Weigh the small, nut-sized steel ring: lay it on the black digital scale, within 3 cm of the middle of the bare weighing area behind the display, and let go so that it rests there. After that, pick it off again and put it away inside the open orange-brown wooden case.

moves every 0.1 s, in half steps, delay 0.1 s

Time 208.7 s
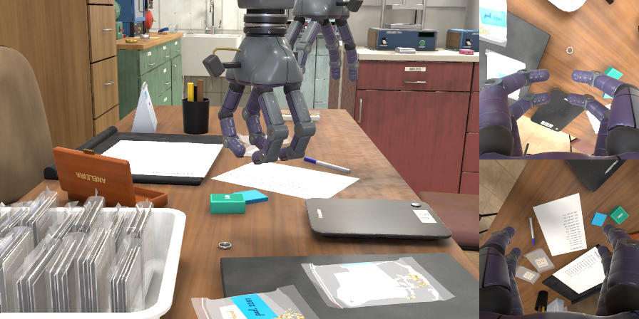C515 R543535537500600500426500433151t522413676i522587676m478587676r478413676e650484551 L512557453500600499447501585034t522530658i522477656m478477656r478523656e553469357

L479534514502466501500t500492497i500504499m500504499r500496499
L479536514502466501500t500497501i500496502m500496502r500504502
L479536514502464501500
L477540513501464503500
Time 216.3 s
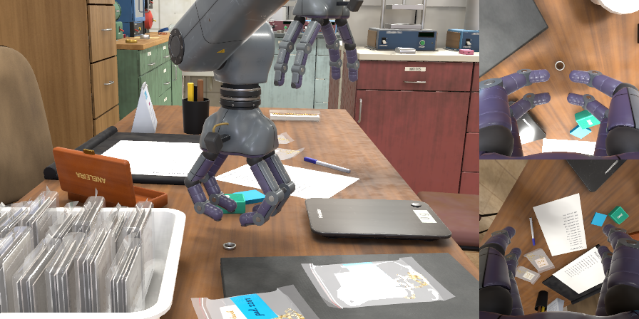C515 R543535537500600500426500433151t522413676i522587676m478587676r478413676e650484551 L504581458500600500412500547029t522524656i522476656m478476656r478524656e544467373

L498532499
L498540499
L497540501
L500532500
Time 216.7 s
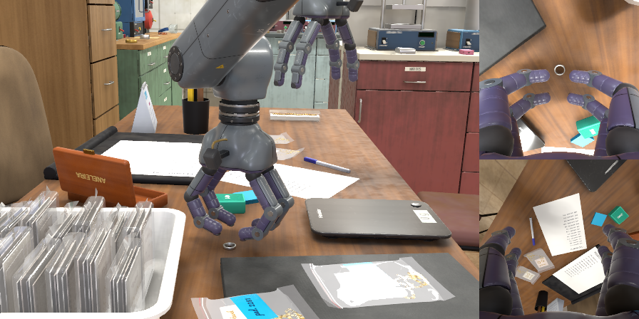C515 R543535537500600500426500433151t522413676i522587676m478587676r478413676e650484551 L503588458500600500412500547029t522524656i522476656m478476656r478524656e543468376

L503520499
L500508500
hold
hold
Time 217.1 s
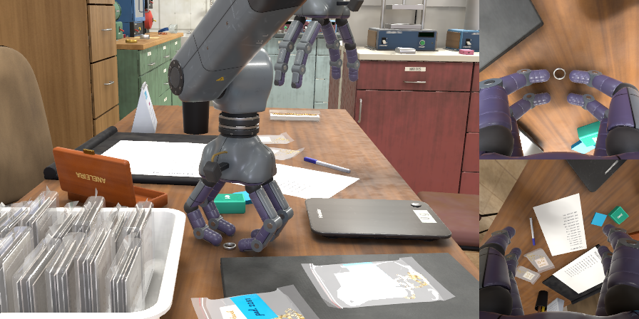C515 R543534537500600500426500433151t522413676i522587676m478587676r478413676e650484551 L503592458500600500412500547029t522524656i522476655m478476655r478524656e542469377

Li500500501m500499501
Lt500496501i500504501m500504501r500496501
Lt500495500
L500502500i500505500m500505500r500495500
Lt500497500i500505500m500505500r500495500
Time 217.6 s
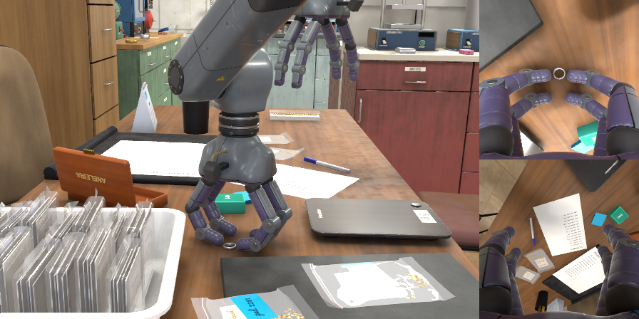C515 R543535537500600500426500433151t522413676i522587676m478587676r478413676e650484551 L503592458500600500412500547022t522520656i522479656m478479656r478521656e542469377

Lt500497500i500505500m500505500r500495500
Lt500497500i500505500m500505500r500495500
Lt500497500i500505500m500505500r500495500
Lt500502500i500499500m500505500r500495500
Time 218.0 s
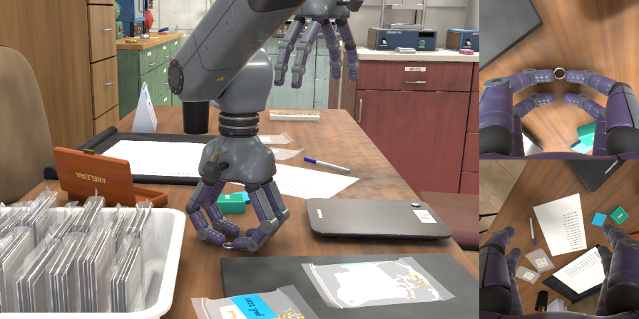C515 R543535537500600500426500433151t522413676i522587676m478587676r478413676e650484551 L503592458499600500412499547015t522517656i522484656m478485656r478515656e542469377

Lt500502500i500499500m500505500r500495500
Lm500505500r500495500
Lm500505500r500495500
Lt500499500m500501500r500499500
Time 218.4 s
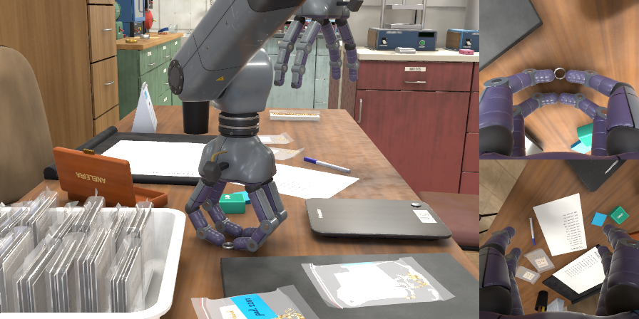C515 R543535537500600500426500433151t522413676i522587676m478587676r478413676e650484551 L503592458499600500412499547016t522519656i522484656m478491656r478509656e542469377

Lt500496499i500503499m500502499r500498499
Lt500495499i500506498m500504498r500496498
Lm500504498r500496498
Lt500496499m500504498r500496498
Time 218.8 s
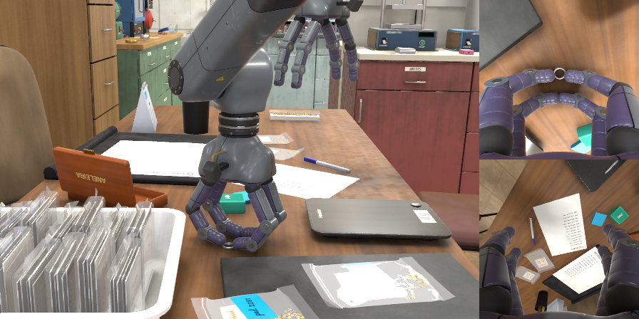C515 R543535537500600500426500433151t522413676i522587676m478587676r478413676e650484551 L503592458499600500412499547013t522517656i522484656m478492655r478508655e542469377

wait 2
L501494498
L501486498
L503480499
L505476503
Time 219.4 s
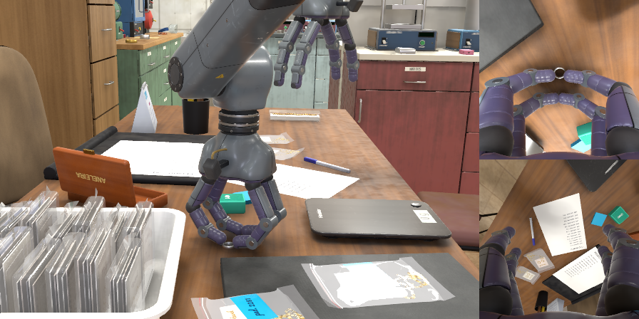C515 R543535537500600500426500433151t522413676i522587676m478587676r478413676e650484551 L503590458499600500412499547012t522516656i522485656m478492655r478508655e542468377

L518468509e506496489
L536464517
L560468528
L579476535498502499500
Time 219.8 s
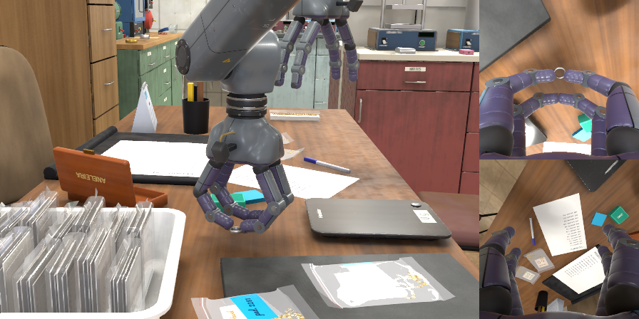C515 R543535537500600500426500433151t522413676i522587676m478587676r478413676e650484551 L507584460499600500412499547012t522516656i522485656m478492655r478508655e544467374

L587484540
L588490543
L589496541501502498500
L589498541
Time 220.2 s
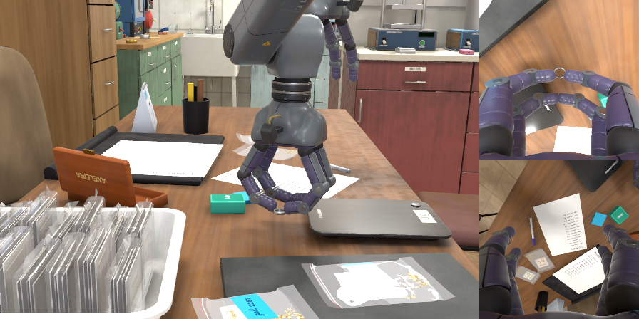C515 R543535537500600500426500433151t522413676i522587676m478587676r478413676e650484551 L525580468499600499412500547012t522516656i522485656m478492655r478508655e544461379

L590500539501502498500
L589502541
L586508539501502498500
L580514536e497488557
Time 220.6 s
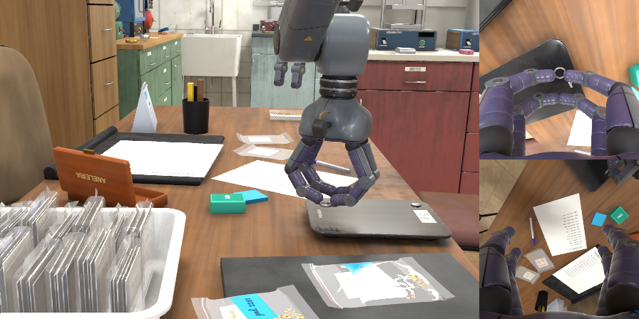C515 R543535537500600500426500433151t522413676i522587676m478587676r478413676e650484551 L545580477499600500413500549012t522516656i522485656m478492655r478508655e544455390

L563522527e495496552
L541526517e495502543
L519522510e496506525
L507516504
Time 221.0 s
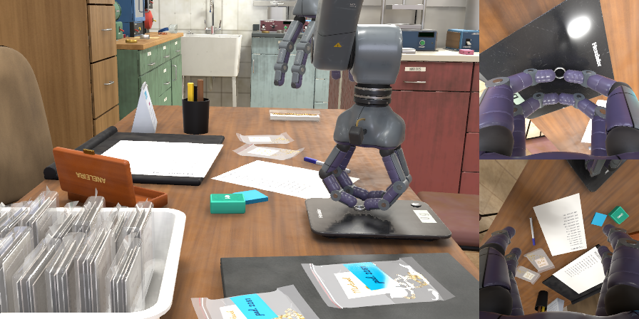C515 R543535537500600500426500433151t522413676i522587676m478587676r478413676e650484551 L559585484500600500413500549012t522516656i522485656m478492655r478508655e543452402

L502510501
hold
hold
hold
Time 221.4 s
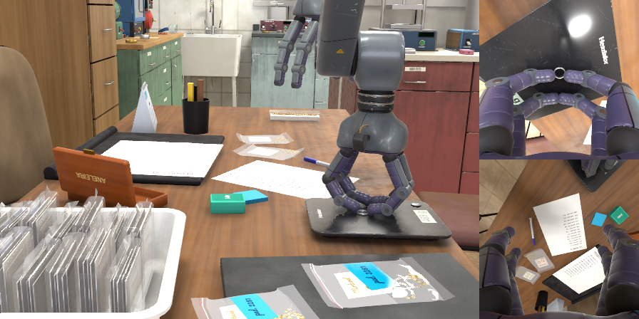C515 R543535537500600500426500433151t522413676i522587676m478587676r478413676e650484551 L560587484500600500413500549012t522516656i522484656m478492655r478508655e543453404

L499502497t500498499i500504499m500503499
Lt500499500i500502500m500501500r500499500
Lt500501500i500499500m500499500r500501500
L500500500t500503500i500498500m500498500r500502500
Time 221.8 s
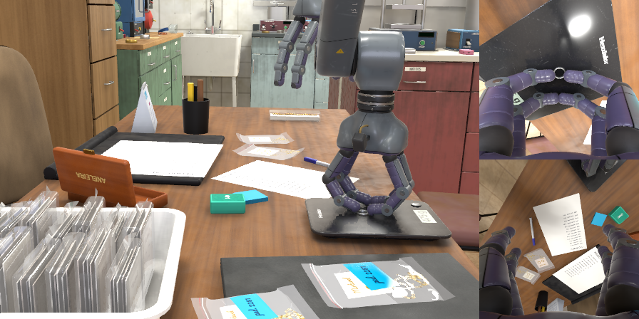C515 R543535537500600500426500433151t522413676i522587676m478587676r478413676e650484551 L560587484500600500413500549012t522516656i522484656m478492656r478508656e543453404

Lt500504500i500496500m500497500r500503500
L500498500t500505500i500495500m500495500r500505500
L500492500t500507500i500491500m500486500r500514500
L500482500t500504500i500495500
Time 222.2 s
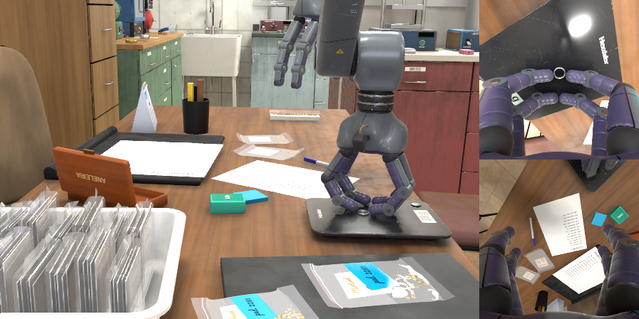C515 R543535537500600500426500433151t522413676i522587676m478587676r478413676e650484551 L560587484500600500413500549020t522520656i522481656m478489656r478511656e543453404

L500470500t500502500
L500462500r500504500
L501466498
L500472500
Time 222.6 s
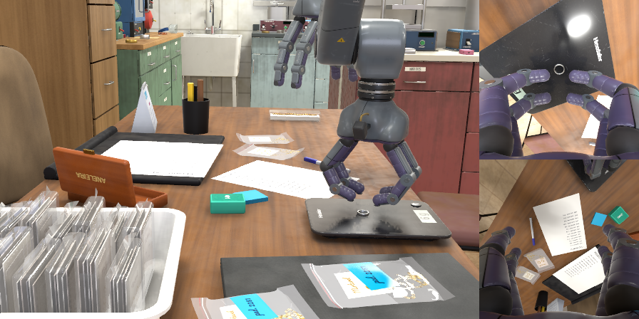C515 R543535537500600500426500433151t522413676i522587676m478587676r478413676e650484551 L560581484500600500413500549029t522524656i522476656m478477656r478523656e544451400

L500484500
hold
hold
hold
hold
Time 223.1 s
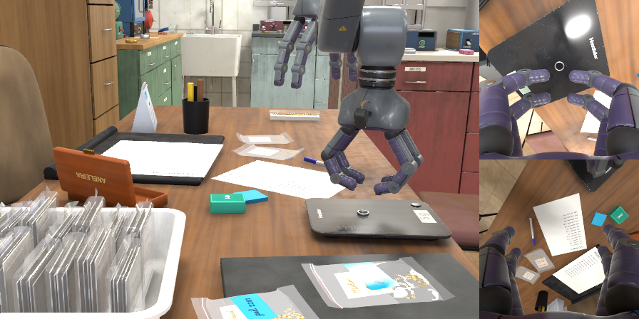C515 R543535537500600500426500433151t522413676i522587676m478587676r478413676e650484551 L560577484500600500413500549029t522524656i522476656m478476656r478524656e545450398

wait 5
R500504500
R500510500e500510500 Le501508494
R500514500e500516500 L500498500e503514490
R500518500e500520500 Le504518488
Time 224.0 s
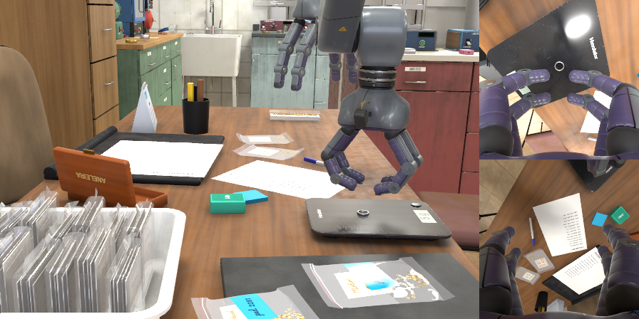C515 R543536537500600500426500433151t522413676i522587676m478587676r478413676e650485551 L560577484500600500413500549029t522524656i522476656m478476656r478524656e545451398

R500522500e500524500 Le505518487
R501528498e500528500 Le508522486
R501532498e500532500 Le509526484
R500534500e500536500 Le507530483
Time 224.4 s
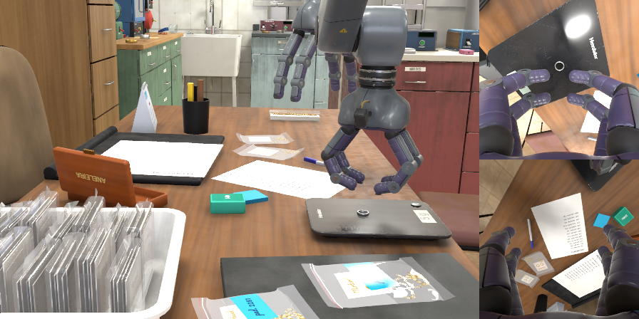C515 R543542537500600500426500433151t522413676i522587676m478587676r478413676e650490551 L560577484500600500413500549029t522524656i522476656m478476656r478524656e546455395

R500536500e500538500 Le507530483
R502540501e502538501 Le509530484
R502542501e502540501 Le509532484
R500542500e500540500 Le509534484
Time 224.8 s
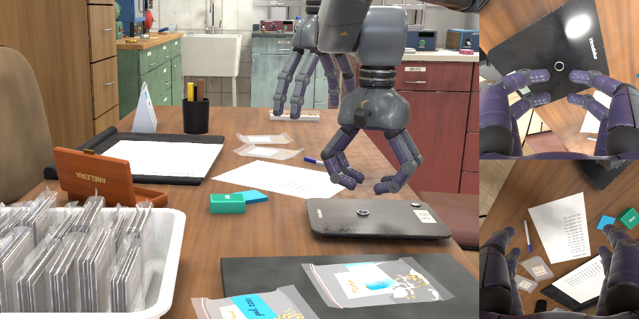C515 R543550537500600500426500433151t522413676i522587676m478587676r478413676e650498551 L560577484500600500413500549029t522524656i522476656m478476656r478524656e548461391

R500542500e500542500 Le508534486
R500542500e500542500 Le507534488
R500540500e500540500 Le508532489
R500540500e500538500 Le508534489
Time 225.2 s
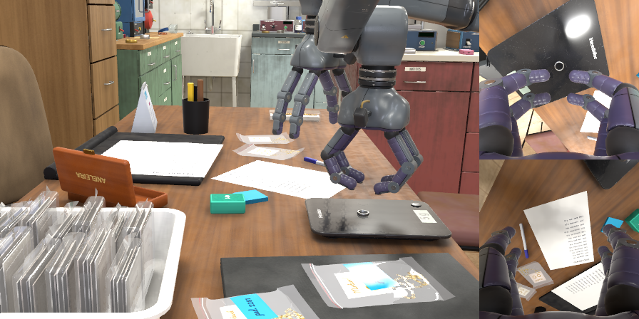C515 R543560537500600500426500433151t522413676i522587676m478587676r478413676e650507551 L560577484500600500413500549029t522524656i522476656m478476656r478524656e550469387

R500538500e500538500 Le508534489
R500536500e500538500 Le507534490
R500534500e500538500 Le507534490
R500530500e500536500 Le506534492
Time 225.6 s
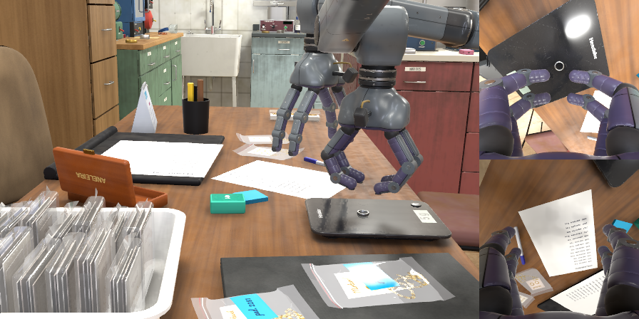C515 R543568537500600500426500433151t522413676i522587676m478587676r478413676e650516551 L560577484500600500413500549029t522524656i522476656m478476656r478524656e551476384

R500524500e500530500 L500500500e506530494
R502520501e500522500 L500502500e505522496
R502516501e500516500 Le503514499
R500512500e500512500 Le502508501
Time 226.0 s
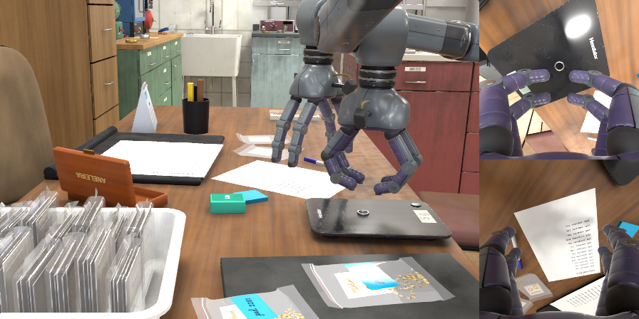C515 R543573537500600500426500433151t522413676i522587676m478587676r478413676e650522551 L560577484500600500413500549029t522524656i522476656m478476656r478524656e553483382

R501508498
hold
hold
hold
L500518500
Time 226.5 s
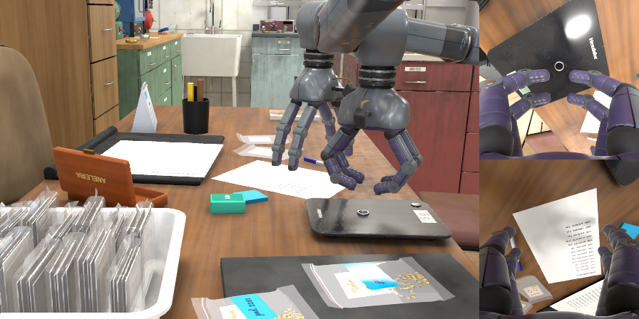C515 R543575537500600500426500433151t522413676i522587676m478587676r478413676e650524551 L560577484500600500413500549029t522524656i522476656m478476656r478524656e553484381

L501534498
L501540498499502502500
L500538500
L500532500500500500500
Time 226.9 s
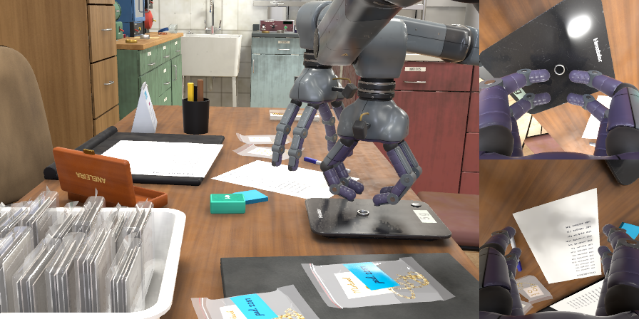C515 R543575537500600500426500433151t522413676i522587676m478587676r478413676e650524551 L560583484500600500413500550029t522524656i522476656m478476656r478524656e552484383

L500522500
hold
hold
hold
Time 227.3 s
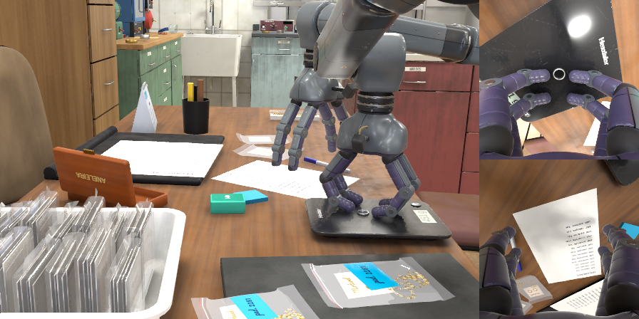C515 R543575537500600500426500433151t522413676i522587676m478587676r478413676e650524551 L559587484500600500413500550029t522524656i522476656m478476655r478524656e551484385

Lt500494500i500505500m500504500r500496500
hold
Lm500504500r500496500
Lt500497501i500504501m500504501r500496501
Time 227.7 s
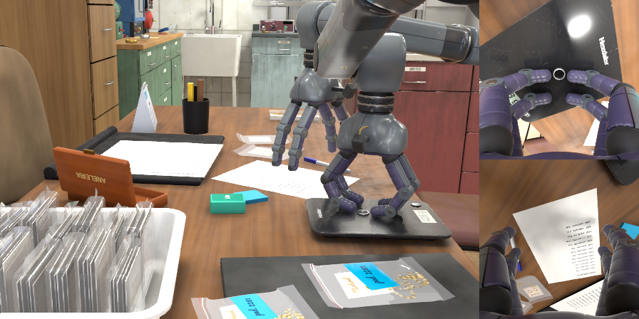C515 R543575537500600500426500433151t522413676i522587676m478587676r478413676e650524551 L559587484500600500413500550021t522520656i522479655m478479655r478521655e551484385

Li500504501m500504501r500496501
L501502498t500498500i500505500m500504500r500496500
Lt500497500i500505500m500505500r500495500
Lt500502500i500499500m500505500r500495500
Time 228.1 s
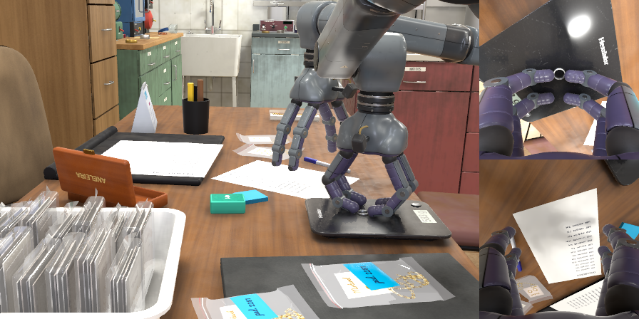C515 R543575537500600500426500433151t522413676i522587676m478587676r478413676e650524551 L560587484500600500413500550015t522517656i522483656m478483656r478517656e551484385

Lt500502500i500499500m500505500r500495500
Lm500505500r500495500
Lm500505500r500495500
Lm500505500r500495500
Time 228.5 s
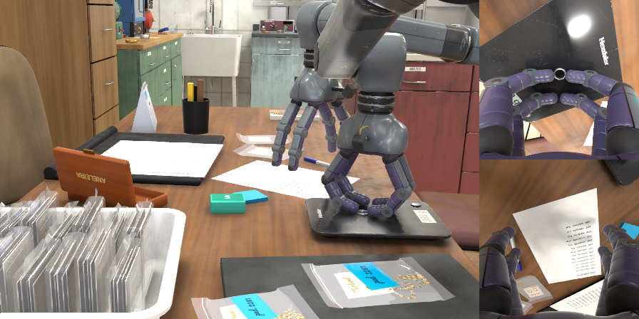C515 R543575537500600500426500433151t522413676i522587676m478587676r478413676e650524551 L560587484500600500413500550016t522518656i522483656m478489656r478511656e551484385

Lt500498500i500501500m500501500r500499500
Lt500496499i500504498m500503498r500497498
Lt500495499i500506498m500504498r500496498
Lm500504498r500496498
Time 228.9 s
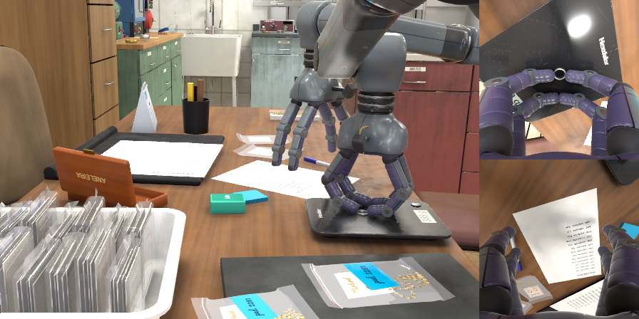C515 R543575537500600500426500433151t522413676i522587676m478587676r478413676e650524551 L560587484500600500413500550014t522517656i522484656m478492655r478508656e551485385

hold
hold
L500496496
L500488491
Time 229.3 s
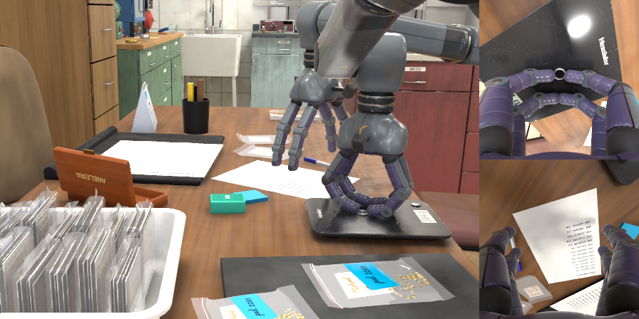C515 R543575537500600500426500433151t522413676i522587676m478587676r478413676e650524551 L559587484500600500413500550013t522516656i522484656m478492655r478508655e551484385

L499484488
L496478486e503512477
L481468485
L461462484
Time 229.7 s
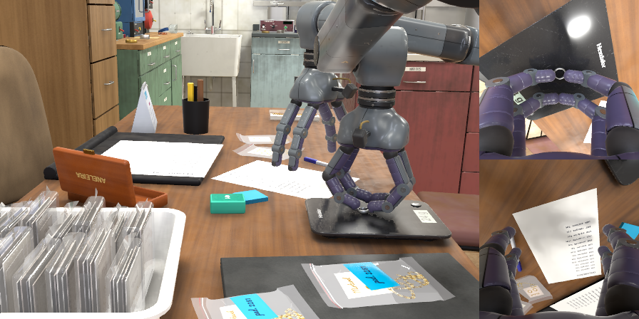C515 R543575537500600500426500433151t522413676i522587676m478587676r478413676e650524551 L559584482500600500413500550012t522516656i522485656m478492655r478508655e552486381

L436466493501500503500
L415478507
L405488517500502504500
L403494521502502505500
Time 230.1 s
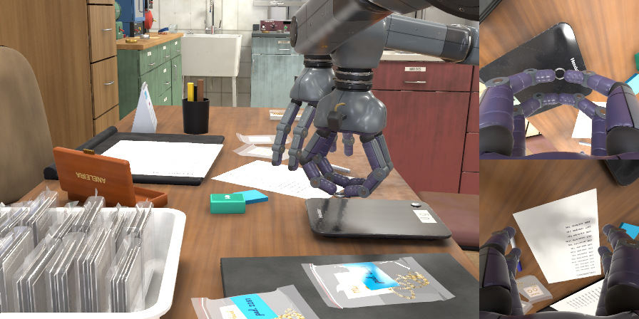C515 R543574537500600500426500433151t522413676i522587676m478587676r478413676e650524551 L546577480499600501413499550012t522516656i522485656m478492655r478508655e552488376

L405496521
L405498521502502505500
L404500526503502506500
L404500526505500507500e485508533
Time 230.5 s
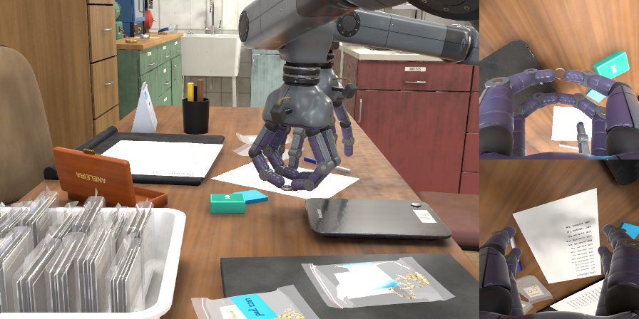C515 R543575537500600500426500433151t522413676i522587676m478587676r478413676e650524551 L525576485497600502414496551012t522516656i522485656m478492655r478508655e550488382

L405500524503500506500e484510534
L405500524503502506500
L404500526503502506500
L404500526505502507500
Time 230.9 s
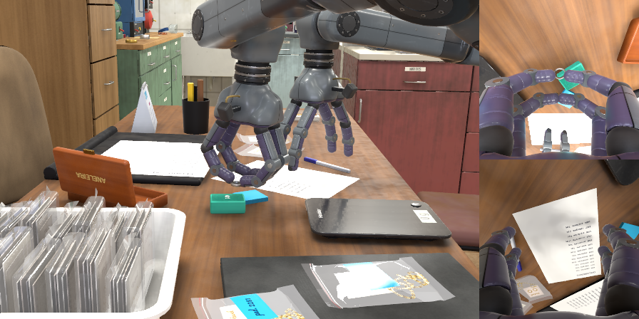C515 R543575537500600500426500433151t522413676i522587676m478587676r478413676e650524551 L504576490493600504415492552012t522516656i522485656m478492655r478508655e546490391

L405500524505500507500
L404500523503500506500
L403500525503500506500
L404502526503502506500
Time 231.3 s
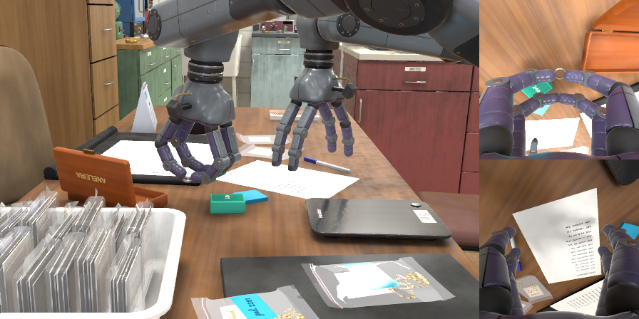C515 R543575537500600500426500433151t522413676i522587676m478587676r478413676e650524551 L482576495490599506415489552012t522516656i522485656m478492655r478508655e543492402

L404502526503502506500
L407504525503500506500
L418510522503500506500t500496497
L431514520
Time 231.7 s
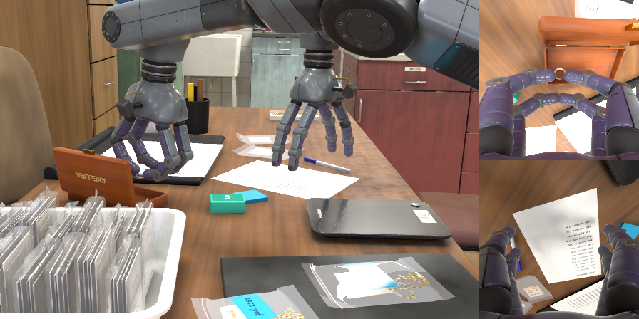C515 R543575537500600500426500433151t522413676i522587676m478587676r478413676e650524551 L462576501488599508416486552012t522516656i522485656m478492655r478508655e540500417

L452518513
L475518509
L489510503
hold
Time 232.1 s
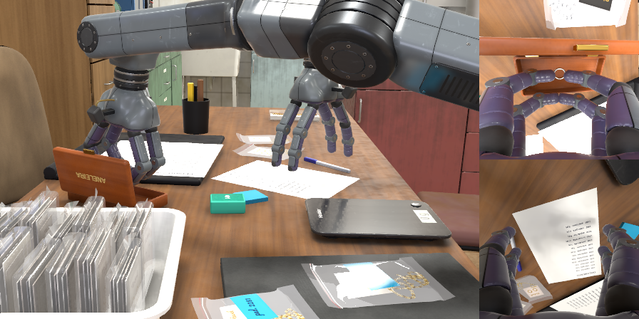C515 R543575537500600500426500433151t522413676i522587676m478587676r478413676e650524551 L451580504487599508416484553012t522516656i522484656m478492655r478508655e539509427

L500498500501500503500
hold
hold
L500514500
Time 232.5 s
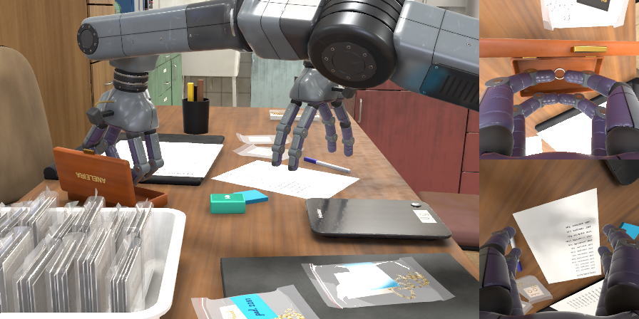C515 R543575537500600500426500433151t522413676i522587676m478587676r478413676e650524551 L450580504485599509417483553012t522516656i522484656m478492655r478508655e539509427

L498528499
L498536499
L500534500
L503526499e501500503
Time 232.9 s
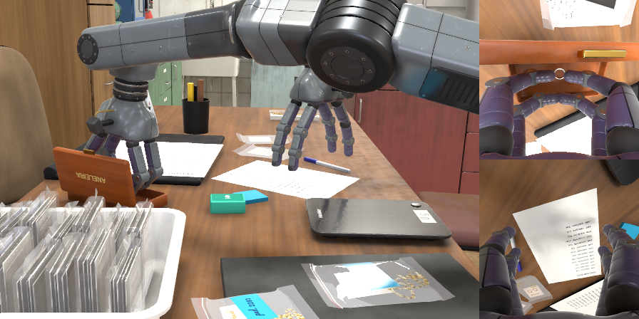C515 R543575537500600500426500433151t522413676i522587676m478587676r478413676e650524551 L450585504485599509417483553012t522516656i522484656m478492655r478508655e539511427

L501516498e503494504
L500506500e502498501
hold
hold
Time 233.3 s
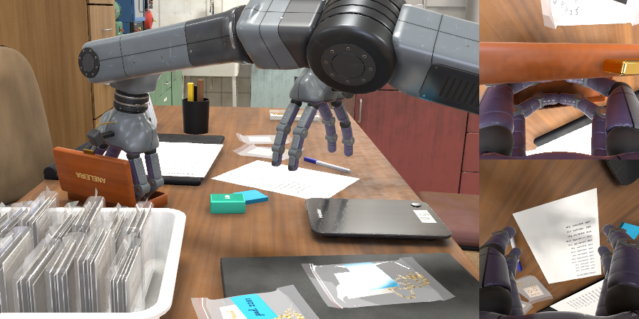C515 R543575537500600500426500433151t522413676i522587676m478587676r478413676e650524551 L450589504485599509417483553012t522516656i522484656m478492655r478508655e539511428

Lt500498499i500504499m500503499r500497499
Lt500499500i500501500m500501500r500499500
L500498500t500501500i500499500m500499500r500501500
L500496500t500502500i500497500m500498500r500502500
Lt500504500i500496500m500497500r500503500
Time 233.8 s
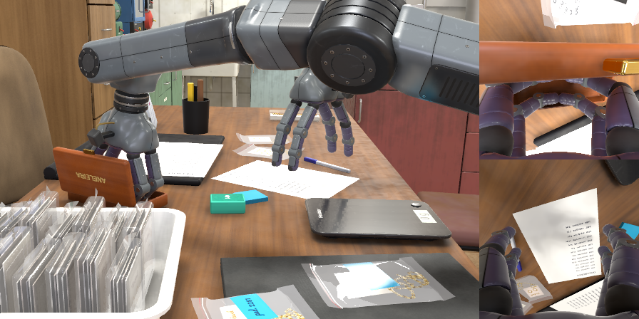C515 R543575537500600500426500433151t522413676i522587676m478587676r478413676e650524551 L450589504485599509417483553013t522516656i522484656m478492656r478508656e539511428

L502494501t500507500i500492500m500487500r500512500
L502488501t500504500i500496500r500512500
L500480500
L500468500
